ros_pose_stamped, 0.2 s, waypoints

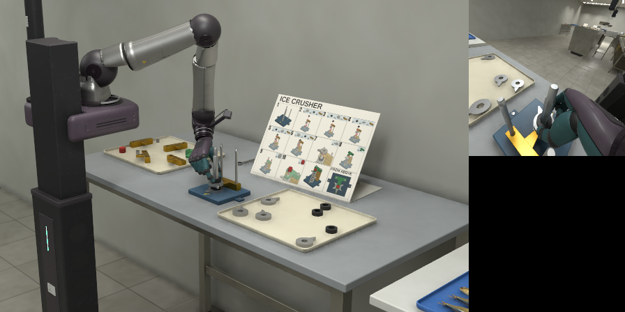R 317 -245 62, 14 -43 -89, -94 -33 2, 15, tips 16 26 124, 15 68 125, 7 45 63, -10 43 57, -22 41 51. Base. Camera -1142 -1862 813, 66 69 -30, 72 -69 0
pose: {position: {x: 0.3171, y: -0.2454, z: 0.0619}, orientation: {x: 0.794, y: -0.561, z: 0.185, w: 0.141}}
gripper: {position: 0.0153}
thumb: {thumb_x: 0.0165, thumb_y: 0.0262, thumb_z: 0.1244}
index: {index_x: 0.0155, index_y: 0.0681, index_z: 0.1252}
middle: {middle_x: 0.0066, middle_y: 0.0448, middle_z: 0.0631}
ring: {ring_x: -0.0100, ring_y: 0.0428, ring_z: 0.0565}
little: {little_x: -0.0221, little_y: 0.0414, little_z: 0.0511}
base: {forward: 0.0000, left: 0.0000, turn_left: 0.000}

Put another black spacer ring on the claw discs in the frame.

pose: {position: {x: 0.3168, y: -0.2455, z: 0.0623}, orientation: {x: 0.795, y: -0.561, z: 0.185, w: 0.139}}
gripper: {position: 0.0183}
thumb: {thumb_x: 0.0165, thumb_y: 0.0232, thumb_z: 0.1244}
index: {index_x: 0.0155, index_y: 0.0711, index_z: 0.1252}
middle: {middle_x: 0.0066, middle_y: 0.0448, middle_z: 0.0642}
ring: {ring_x: -0.0100, ring_y: 0.0428, ring_z: 0.0578}
little: {little_x: -0.0217, little_y: 0.0414, little_z: 0.0525}
base: {forward: 0.0000, left: -0.0001, turn_left: 0.000}
